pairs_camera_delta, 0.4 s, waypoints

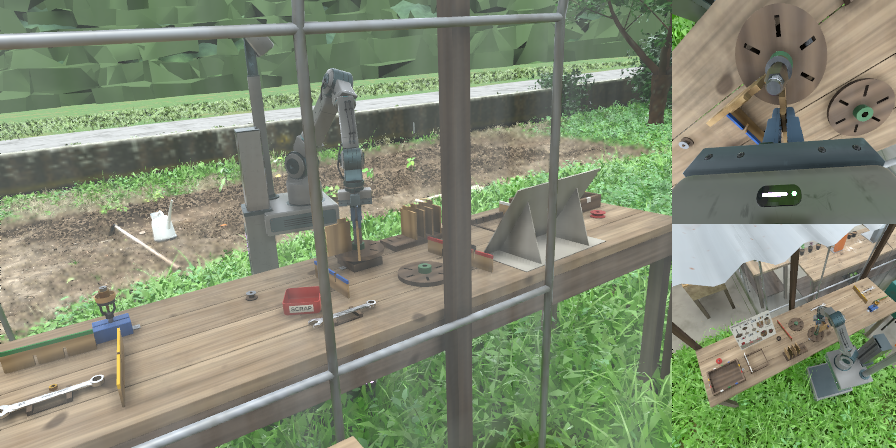R 71 1 1673, 8 95 29, 100 -7 -4, 7. Base. Camera 1464, -9 -95 -29

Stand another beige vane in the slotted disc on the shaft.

position x=+0 y=+0 z=+0 rotation rx=+0.1 ry=+0.0 rz=+0.0 grip=+21 | base forward=+0 left=+0 turn_left=+0.0
